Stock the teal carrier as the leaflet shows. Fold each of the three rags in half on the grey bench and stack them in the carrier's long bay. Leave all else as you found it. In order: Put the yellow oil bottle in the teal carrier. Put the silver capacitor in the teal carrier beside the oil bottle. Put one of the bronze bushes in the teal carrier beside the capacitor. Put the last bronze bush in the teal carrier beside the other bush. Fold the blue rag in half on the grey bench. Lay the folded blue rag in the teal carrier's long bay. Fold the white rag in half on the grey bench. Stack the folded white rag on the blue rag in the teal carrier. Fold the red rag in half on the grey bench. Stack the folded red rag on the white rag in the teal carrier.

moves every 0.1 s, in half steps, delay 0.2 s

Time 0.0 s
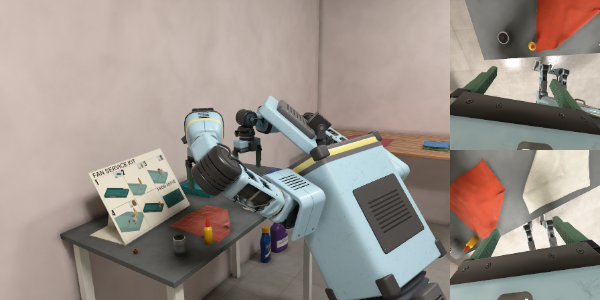C514 R520612612500600499578500562110e590573640 L483599535499600500578500562110e494566462

hold
R500496500 L500496500
R500488500e496500503 L500488500e500490500
R500478498e494496503 L502478498e500480498
R500468500e496486501 L502470498e502468498
R500460500e498478498 L500462500e504460499
R502450500e497472494 L500452500e506454501
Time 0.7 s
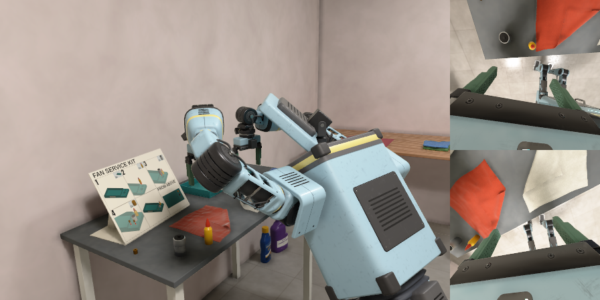C514 R520606612500600499578501562110e590572640 L483593535499600500578500562110e495561462

R500450500502500500500e497468492 L500448500e506454501
R500452498e499466492 L500452500502500502500e506456499
R500458498e499466494 L500458500e506456497
R500458500e501464496 L500460500e504456499
R500458500e501464496 L500458500e502456502
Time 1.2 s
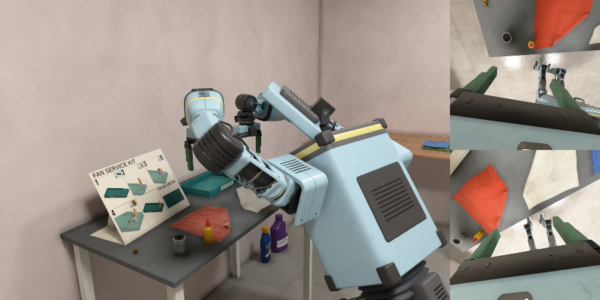C514 R520592612500600500578500562110e589563638 L483580535499600501578500562110e496549461

R500456500500500502500e503462495 L500456500e504454501
R500454500e503460493 L500454498e504454499
R500454500e503460493 L500454498e504454499
R500458500e501460492 L500460500e504454499
R500460500e503462491 L500460500e506454499
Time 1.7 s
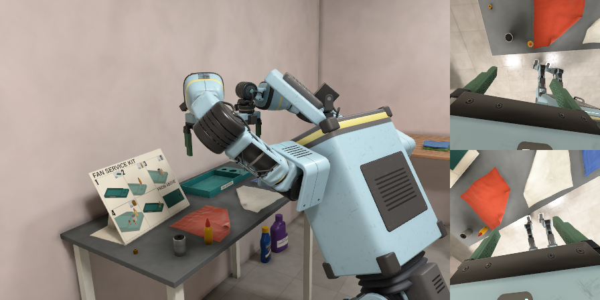C514 R520580612499600500578501562110e589552636 L483567535499600501578500562110e497537461

R500460500e503462491 L502460500e506456497
R502458500e503462491 L502458500e506454497
R502458500e502460489 L500460498e506452497
R500460500e504458489 L500460498e505452495
R500460498e504458487 L500460500e505450495
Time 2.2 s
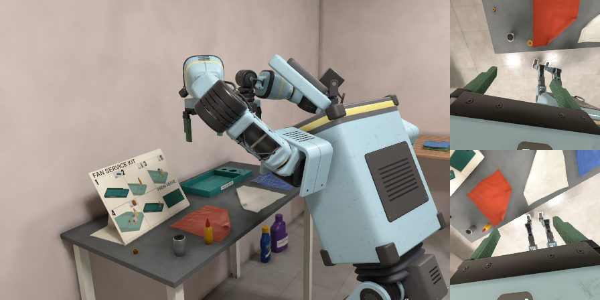C514 R521569612499600500578501562110e590542634 L484556534499600501578500562110e499524461

R500460498e506458485 L500460500e506448497
R500460500e505458483 L500460500e508446497
R500464502e507460481 L500462500e508446499
R500472502e507464479 L498470502e506448499
R498484502e505476481 L499482504e502458502
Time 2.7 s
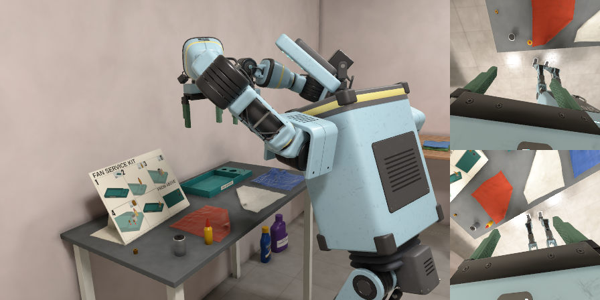C514 R520559612499600500578501562110e592530629 L484546534499600501578500562110e501509460

R496498503498500498500e500490488 L497494505498500500500e499476504
R497508505e495504497 L496504503498500498500
hold
hold
hold
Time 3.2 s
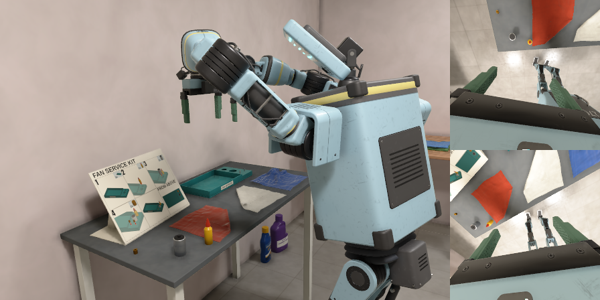C514 R520559613500600498578501562110e592528627 L483545535500600500579500562110e500504461

hold
L500498500 E493500
R500498500 E471500
E439500
E406499
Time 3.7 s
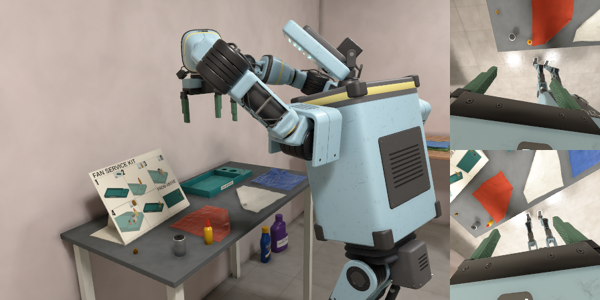C514 R520558613500600499578501562110e592528627 L483545535500600500578500562110e500504461

E385499
E380499
E394500
E424500
hold
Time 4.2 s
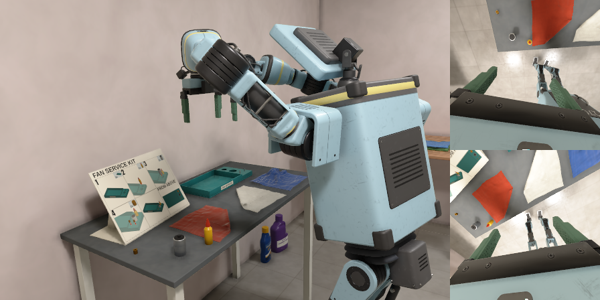C514 R520558612500600499578501562110e592528627 L483545535500600500578500562110e500504461

hold
hold
hold
hold
hold
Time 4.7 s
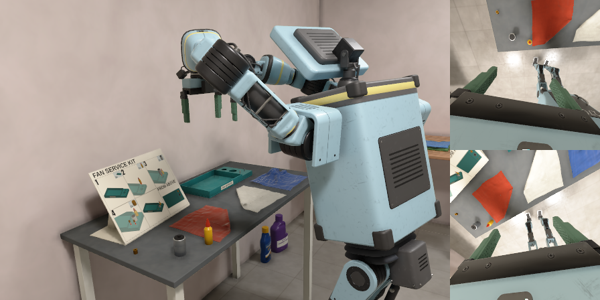C514 R520558612500600499578501562110e592527627 L483545535500600500578500562110e500504461

hold
B501500503
B505499512
B510499525
B515498538
B520498549
B524498559
B527498566
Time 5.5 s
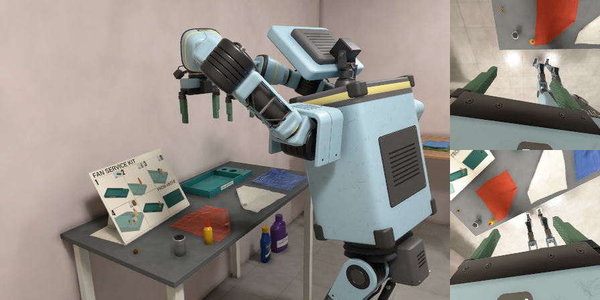C514 R511557609500600499572501569110e578527630 L481544528499600501573500569110e505504455

B529497572
B530497575
B530498575
B529498573
B527498569
